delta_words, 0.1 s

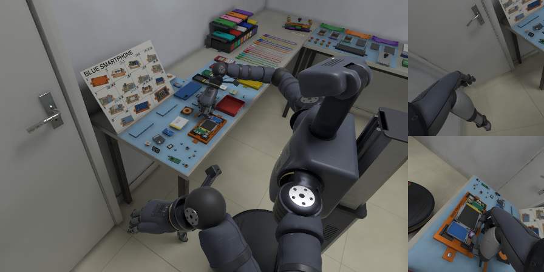R 75 766 941, 4 100 -3, -54 0 -84, 7, tips 18 31 107, 18 63 108, 6 43 74, -10 40 66, -21 39 59. L -64 581 274, 0 100 0, 93 0 -37, 96, tips 15 12 123, 21 -106 124, 4 -106 125, -13 -107 122, -28 -104 102. Base. Camera 800, 5 69 72, 100 -7 0

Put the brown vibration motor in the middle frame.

R left 4 up 5 near 13 tipnear 2 cw 6 open 1t500499500i500500500m500500500r500501500l500500500 L right 0 B500500500
